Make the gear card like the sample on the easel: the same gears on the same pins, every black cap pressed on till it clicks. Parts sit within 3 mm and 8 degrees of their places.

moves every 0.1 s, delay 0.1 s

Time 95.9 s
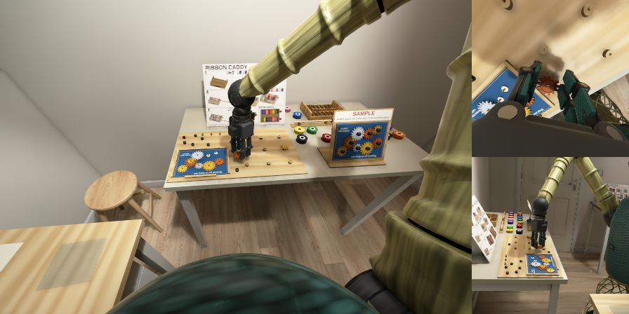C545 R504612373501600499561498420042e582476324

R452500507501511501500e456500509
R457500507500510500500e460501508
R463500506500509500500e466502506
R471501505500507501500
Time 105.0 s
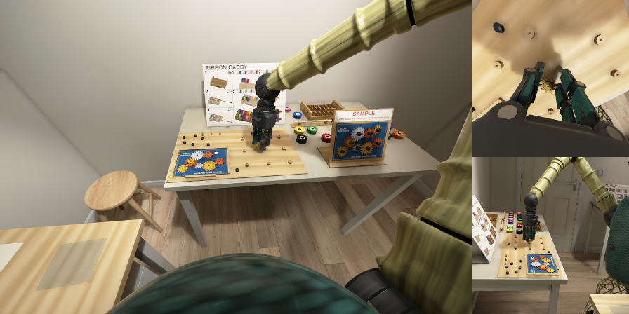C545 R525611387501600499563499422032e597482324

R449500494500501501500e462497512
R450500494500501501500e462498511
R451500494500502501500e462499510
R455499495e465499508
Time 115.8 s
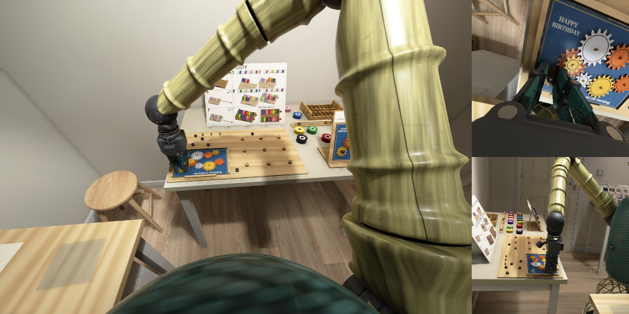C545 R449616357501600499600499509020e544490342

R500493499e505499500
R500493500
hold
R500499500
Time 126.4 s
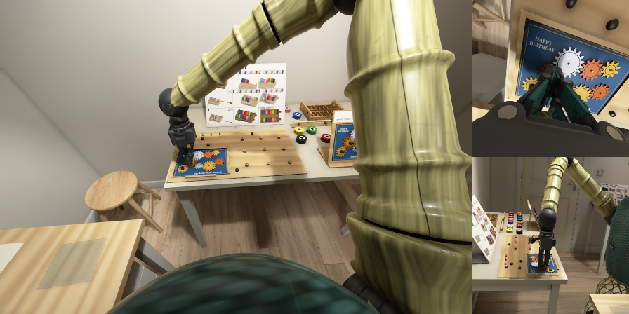C545 R455615367501600501600499509000e551492345

R501506500
R500497502499500500517e505501501
R499492512e504504504
R497490525e502507507
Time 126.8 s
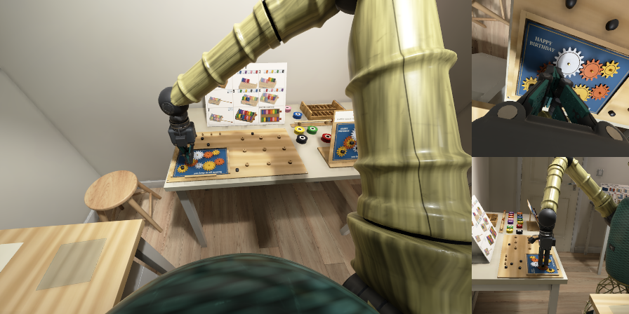C545 R455614367501600500600499509001e553492344

R495495538e498513511
R493499546e494518514
R494500544e493517513
R495500536e493514511
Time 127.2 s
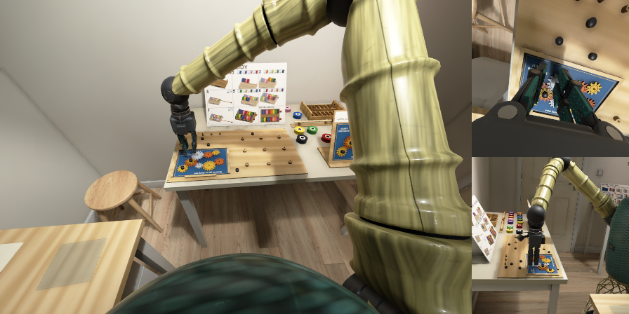C545 R453611382501600499600499509023e552497348

R496501526e495511508
R498502517
R499502509
hold
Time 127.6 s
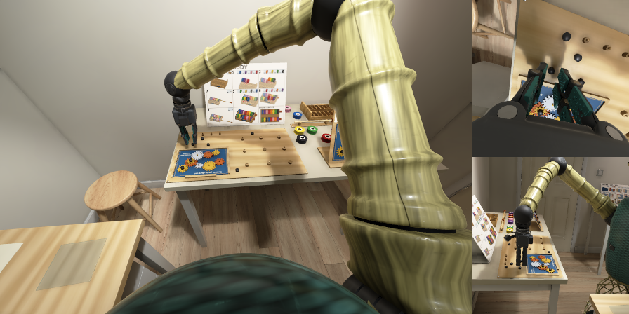C545 R451612394501600499600499509023e550503352

hold
hold
hold
R500507499
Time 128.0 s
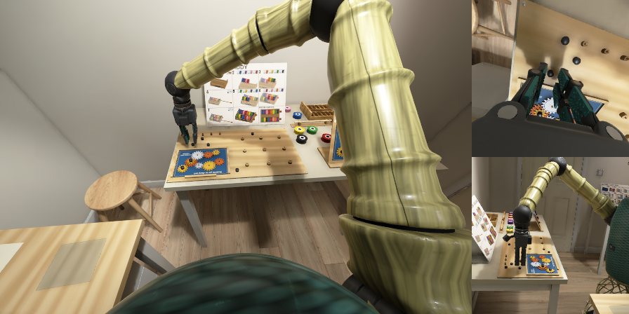C545 R451612395501600500600499509023e550503352

R499515499
R499515500
R500511500
hold
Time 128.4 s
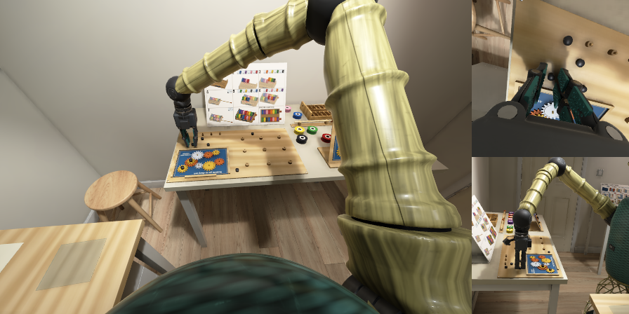C545 R451617395501600500600499509023e548504353

hold
hold
R500500500500500500477
hold
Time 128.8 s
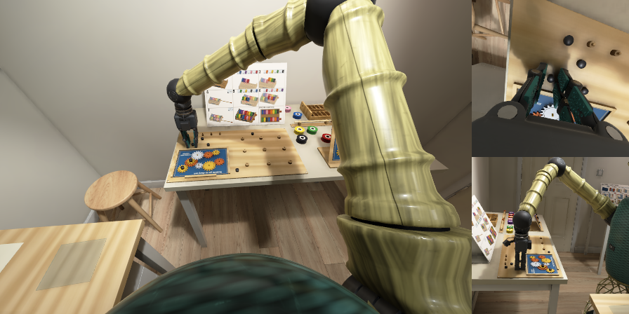C545 R451618395501600500600499509023e548505354

hold
hold
hold
hold
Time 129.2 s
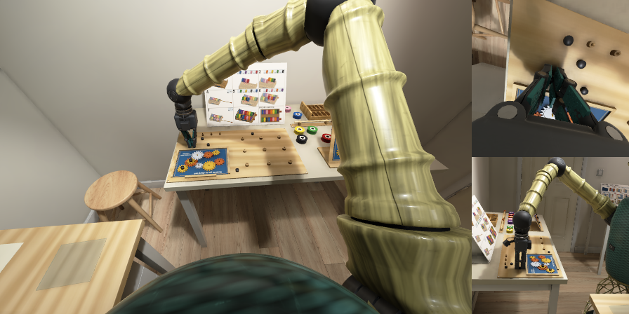C545 R451618395501600500600499509008e548505354

R500490500e503498499
R501480498e506493496
R505480487500502500500e509486491
R510487476500504500500e512483488
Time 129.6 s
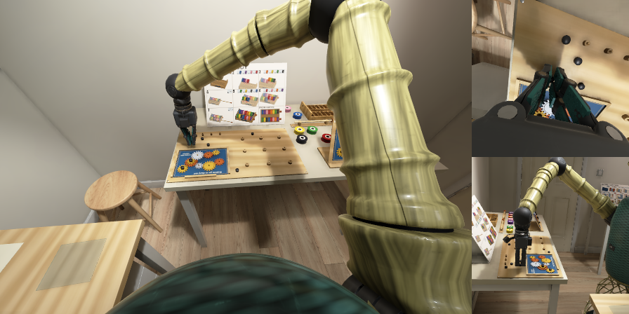C545 R452612393501600500600499508008e551501352

R514493469500505500500e513482486
R515498467500505500500e513482486
R513501471499504499500e509487490
R510503479499503499500
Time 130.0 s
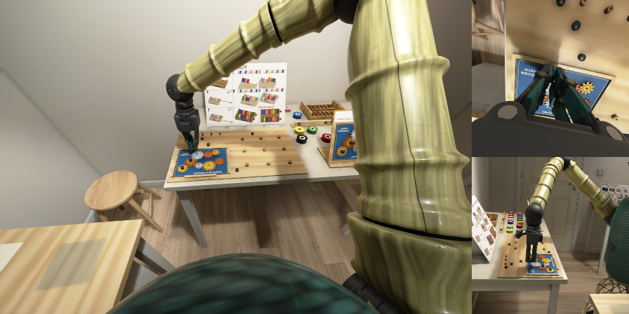C545 R457611381501600501600499501008e555495347

R506504487
R503504492500501500500
R501502496
hold
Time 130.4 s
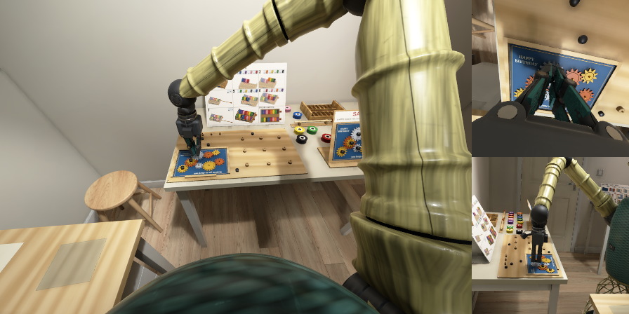C545 R460612375501600500600499499008e557492344

hold
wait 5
R500502500
R500504500
R500506500
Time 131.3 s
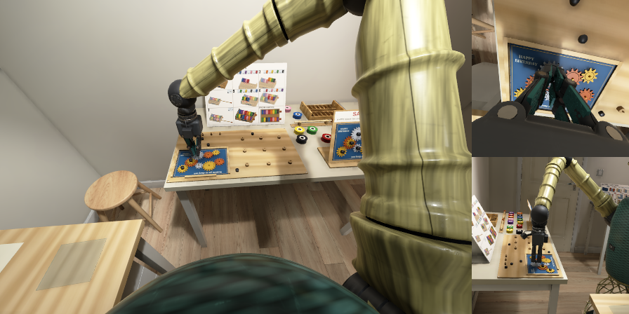C545 R460613376501600500600499499008e556492344

R500505500
R500504500
R500504500
hold
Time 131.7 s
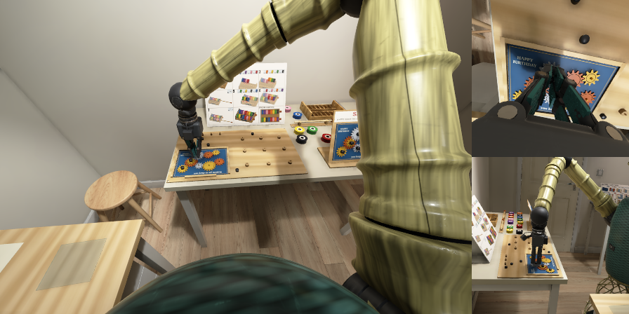C545 R460614376501600500600499499008e556493345

R500501500
hold
hold
R500501499500500500512
hold
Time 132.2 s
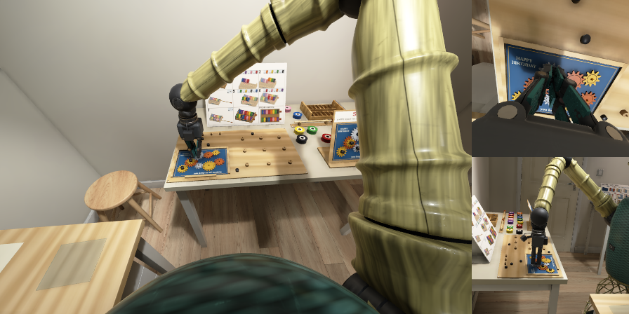C545 R460615376501600500600499499008e555493345

hold
hold
R500497500
R500493500
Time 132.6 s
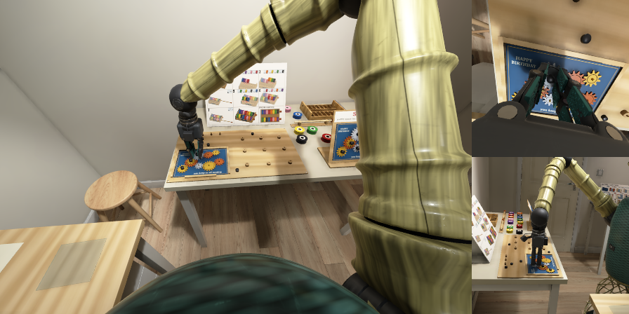C545 R460616375501600500600499499020e555493345

R500492500e505500500
R500495500e504502501
Re501501501
hold
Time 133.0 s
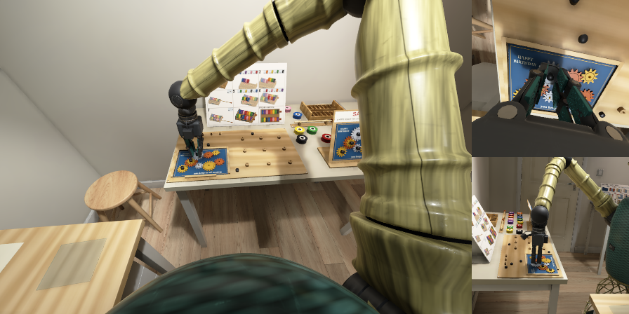C545 R460613376501600500600499498020e557493345

R499499500500500500480
hold
hold
hold
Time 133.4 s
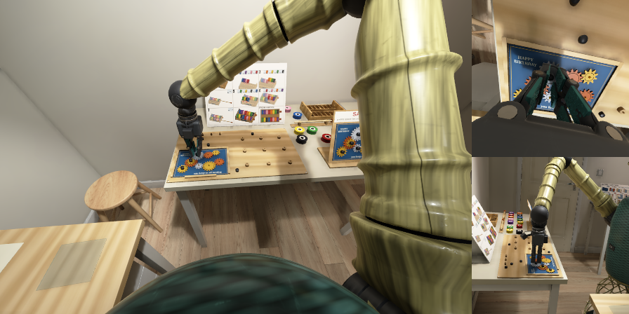C545 R460613376501600500600499498004e557493345

R500501499
R500504499
R500507500
R500509500
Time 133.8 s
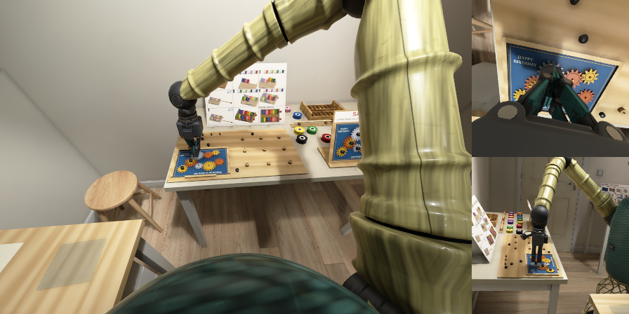C545 R460614376501600500600499498000e557493345

R500511500
R500515500
R500517500
R500517500
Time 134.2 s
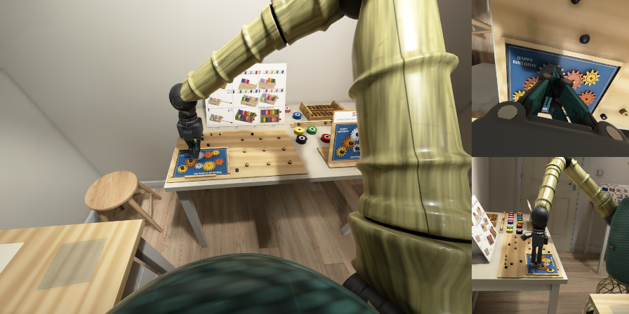C545 R460615376501600501600499498000e556493346

hold
hold
R500506500
R500497502499500500517e504501500
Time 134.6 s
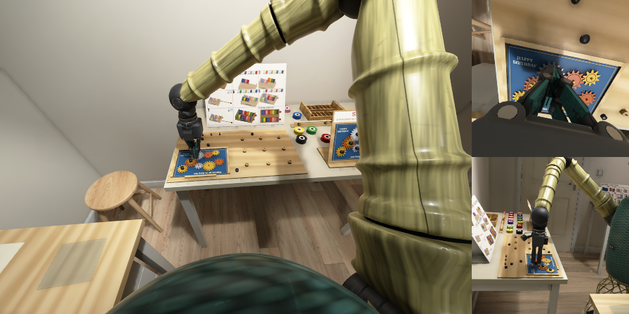C545 R460615376501600501600499498000e555493346

R497492512e503504503
R495490523e499507506
R491494534e494512511
R490499543e489517514
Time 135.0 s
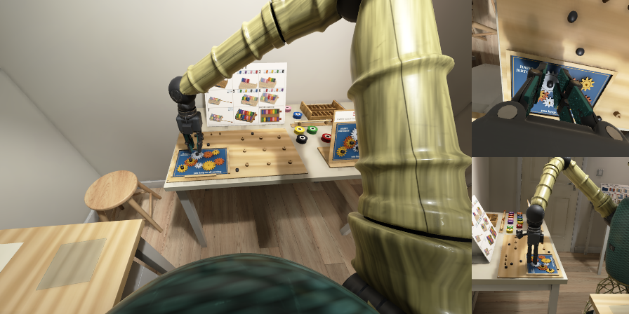C545 R458611385501600500600499498023e555496348

R489501546e487520515
R489500545e486520514
R491500540e487518512
R492501533e488516510
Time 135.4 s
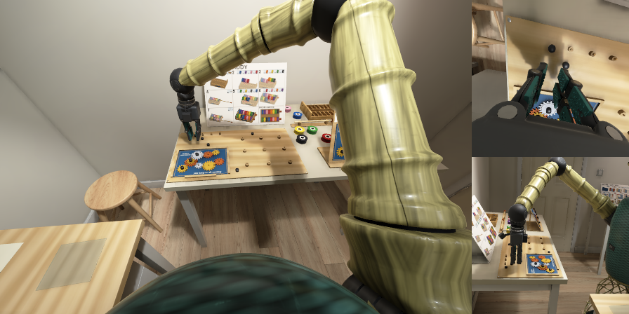C545 R453611402501600499600499499023e551503353

R494501524e491512507
R497501516
R498501508
hold
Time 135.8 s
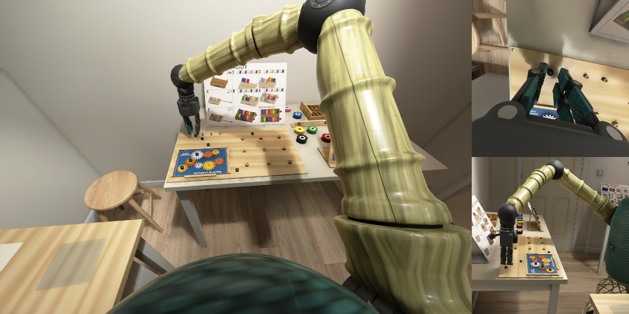C545 R451612412501600499600499499023e547509356

hold
hold
R500507500
R500515500
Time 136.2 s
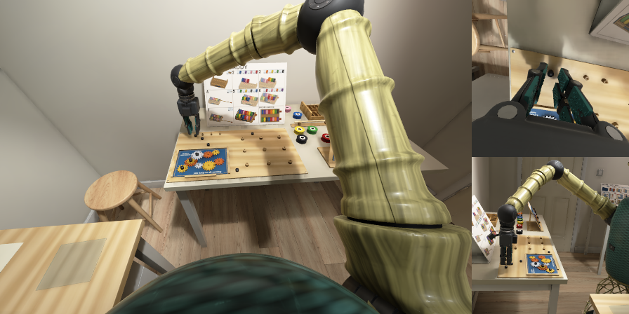C545 R451612412501600500600499499023e546509356

R499516499
R499510499
R500504499
hold
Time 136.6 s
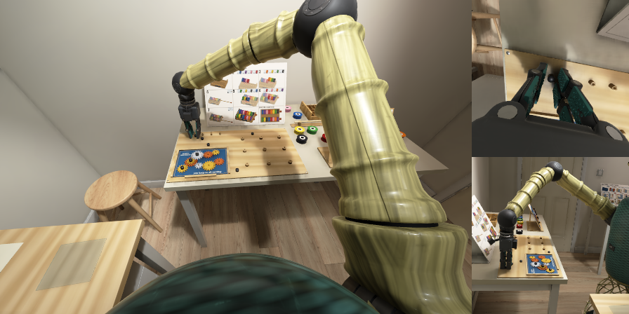C545 R451618412501600500600499499023e545511357

hold
R500500500500500500477
hold
hold
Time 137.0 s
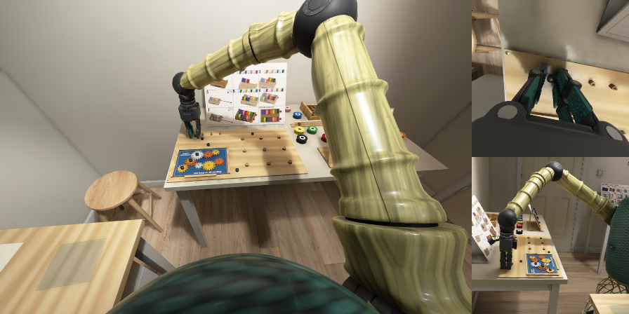C545 R451618412501600500600499499013e545511357

hold
hold
hold
R500489500
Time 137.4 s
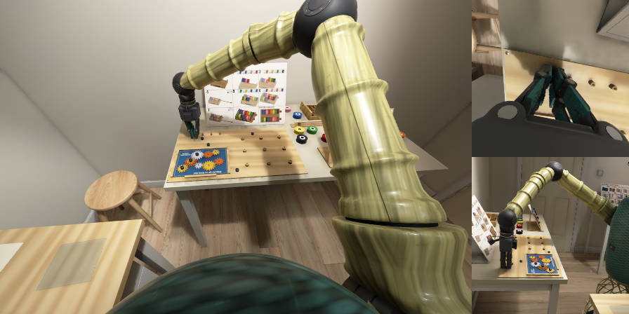C545 R451618412501600500600499499008e545511357

R500480498e505493496
R502480488e509488494
R506487476e511484491
R509494464e514480488
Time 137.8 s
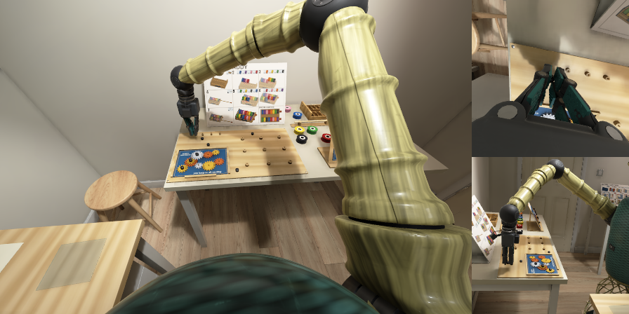C545 R452611407501600500600499499008e549506354

R510498456e515479486
R511499453e514479485
R511500452e513481485
R511499453e512482485
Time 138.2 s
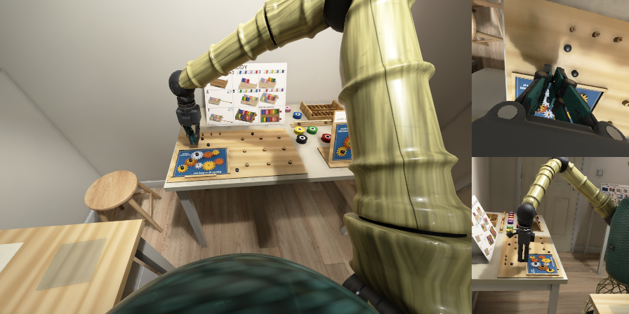C545 R457610389501600501600499498008e554498349

R511499454e511482486
R510500458e509484487
R509501463e506487488
R507503471e504492492
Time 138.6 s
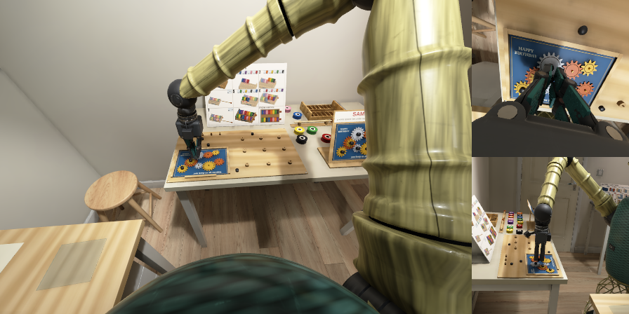C545 R462611368501600501600499498008e559488341

R505505479
R503506487
R501505493
R500502497
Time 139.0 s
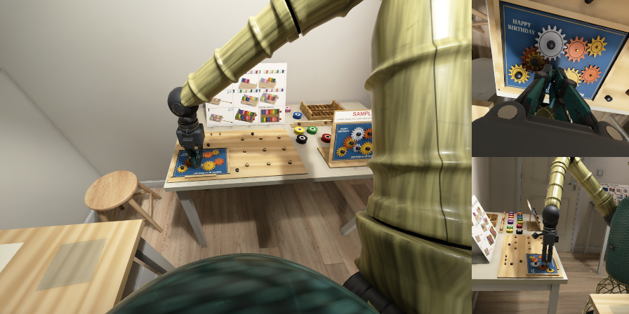C545 R464613362501600500600499498008e559487340

hold
hold
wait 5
R500503500
R500505500
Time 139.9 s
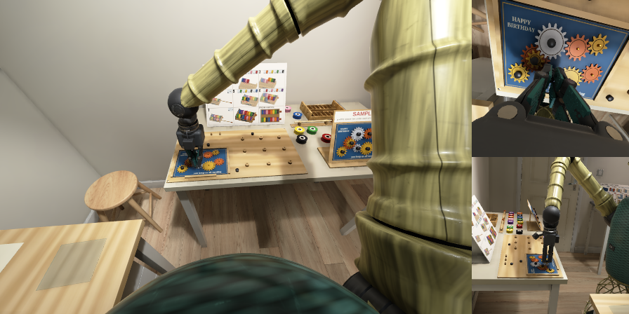C545 R464614362501600500600499498008e559487340

R500506500
R500505500
R500504500
R500503500
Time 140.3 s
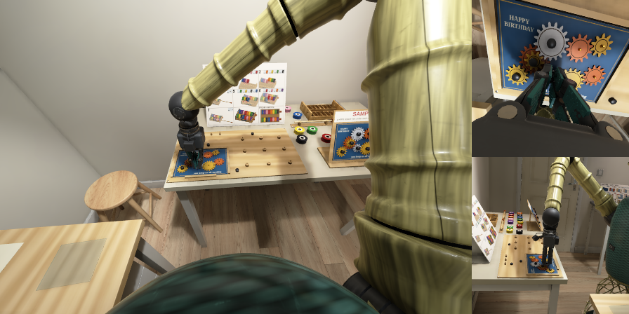C545 R464616362501600500600499498008e558488340

R500502500
hold
hold
R500500500500500500512
hold
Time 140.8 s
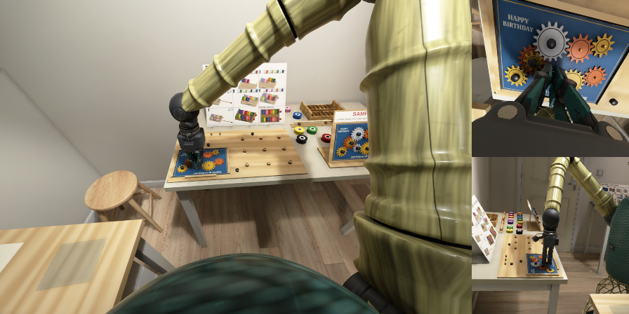C545 R464616362501600500600499498008e557488341

hold
hold
R500498500
R500494500
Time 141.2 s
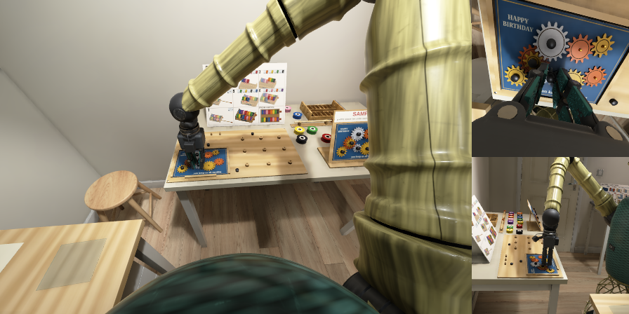C545 R464616362501600500600499498020e557488341

R500492499
R499495499
hold
R500500500
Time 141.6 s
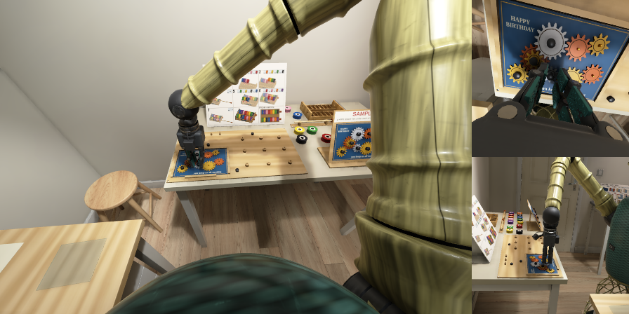C545 R464614362501600500600499498020e558487340

R500500500500500500480e502503502
hold
R500500500
hold
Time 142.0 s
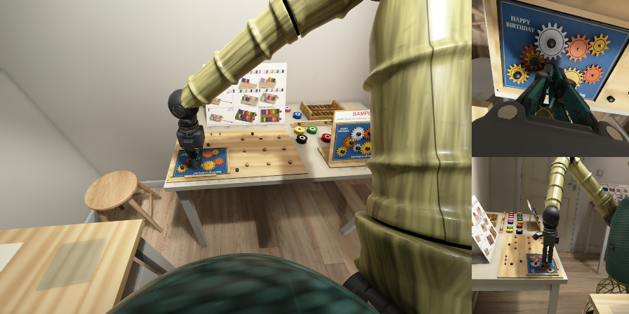C545 R464614362501600500600499498000e559487340

hold
R500503500
R500507500
R499510500
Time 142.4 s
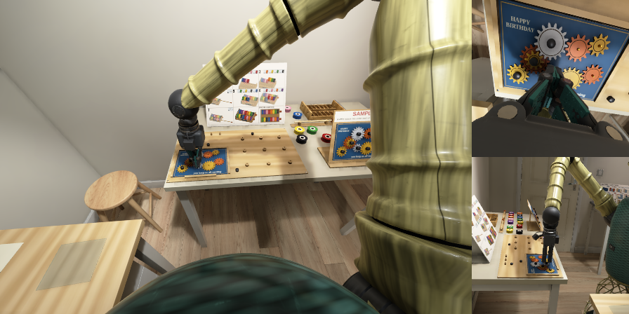C545 R464614362501600500600499498000e559487340

R500511500
R500514499
R500516499
R500517500
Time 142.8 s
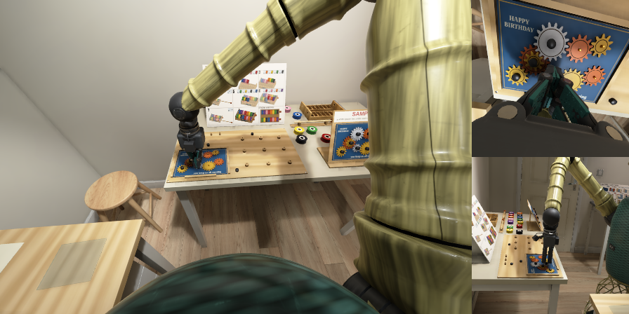C545 R463616362501600501600500498000e557488341

hold
hold
R500506500e501505504
R500496500e504501501
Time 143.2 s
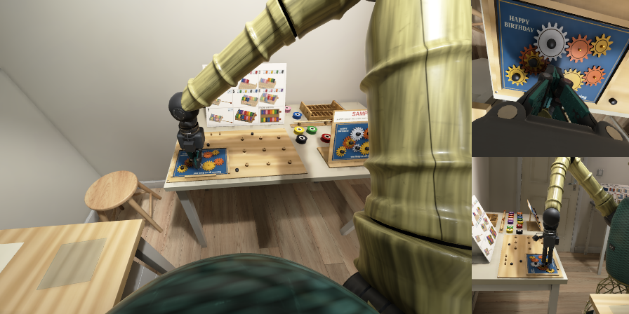C545 R463615362501600500600499498000e558488341

R500493499e504499499
R501491500500500500523
R509492508
R518494518500499500500
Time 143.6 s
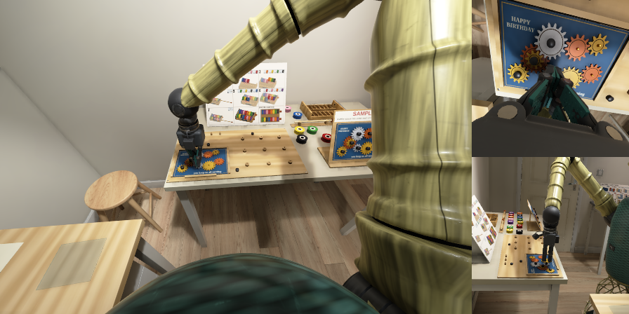C545 R465612363501600500600499498014e561487340

R527496525e527507504
R533498530500498500500e532510505
R535500533e532511504
R535501532500498499500e530511503
